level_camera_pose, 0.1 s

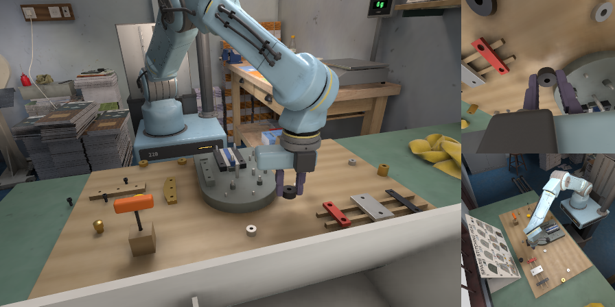R 114 283 413, 0 100 -1, -100 0 -4, 26. Camera 349, -2 44 90, 100 4 0
R529571353500600499400500496026

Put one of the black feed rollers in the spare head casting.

R521565364500600499402500520000
